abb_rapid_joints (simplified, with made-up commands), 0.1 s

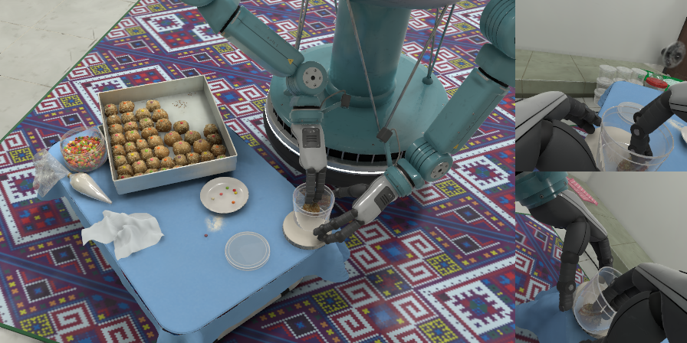R joints 42 18 -99 75 -38 -55 105, 368 -43 51, 9 3 -100, 95 30 9, 39, tips 15 20 125, 21 73 125, 4 74 126. L joints 35 5 -66 29 19 31 66, 414 -1 40, -3 -79 -61, -100 4 0, 92, tips 15 7 124, 21 -100 125, 4 -100 125. Torso joints 24. Camera 1102 39 851, -67 -18 -72, -28 96 2
T_ROB_R: MoveAbsJ [41.8,18.3,-99.5,75.1,-37.5,-54.6,104.6], v10, fine, tool0;
T_ROB_R: g_MoveTo 38.5;
T_ROB_R: Set_thumb [15.4,19.7,124.7];
T_ROB_R: Set_index [21.3,72.8,125.3];
T_ROB_R: Set_middle [4.2,73.7,125.6];
T_ROB_L: MoveAbsJ [34.8,5.4,-66.0,29.2,19.2,31.5,65.6], v10, fine, tool0;
T_ROB_L: g_MoveTo 91.9;
T_ROB_L: Set_thumb [14.6,6.8,124.0];
T_ROB_L: Set_index [21.0,-100.2,125.4];
T_ROB_L: Set_middle [3.8,-100.0,125.5];
Set_torso [24.2];

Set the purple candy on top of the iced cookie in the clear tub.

T_ROB_R: MoveAbsJ [42.0,18.5,-99.6,75.5,-36.7,-54.4,103.8], v20, fine, tool0;
T_ROB_R: g_MoveTo 39.0;
T_ROB_R: Set_thumb [14.8,19.1,124.8];
T_ROB_R: Set_index [21.3,72.2,125.3];
T_ROB_R: Set_middle [4.3,73.9,125.6];
T_ROB_L: MoveAbsJ [35.1,3.2,-65.7,26.9,19.1,31.6,64.9], v100, fine, tool0;
T_ROB_L: g_MoveTo 91.6;
T_ROB_L: Set_thumb [14.7,6.8,124.0];
T_ROB_L: Set_index [21.0,-100.1,125.4];
T_ROB_L: Set_middle [3.8,-100.2,125.5];
